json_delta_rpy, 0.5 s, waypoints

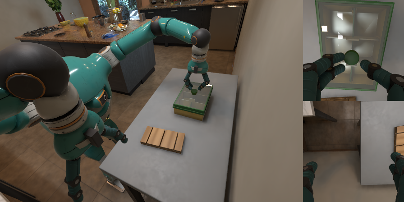R 477 -275 248, 0 0 -100, 0 100 0, 126, tips 0 -75 146, 12 74 147, -12 74 147. L 578 252 117, -2 0 -100, 100 -3 -2, 26, tips 0 21 144, 12 -23 146, -12 -22 147. Base. Camera 683 -350 552, -40 65 -64, 89 43 -13

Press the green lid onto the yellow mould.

{"right": {"position": {"x": -0.3, "y": 0.1, "z": -0.3}}, "left": {"position": {"x": -0.4, "y": -0.1, "z": 88.8}, "rotation": {"roll": 0.1, "pitch": 0.1, "yaw": 0.0}, "grip": 0.35, "thumb": {"thumb_x": 0.0, "thumb_y": 9.9, "thumb_z": 1.2}, "index": {"index_x": 0.0, "index_y": -7.9, "index_z": 0.0}, "middle": {"middle_x": 0.0, "middle_y": -8.0, "middle_z": 0.0}}, "base": {"forward": -0.2, "left": 0.0, "turn_left": 0.0}}
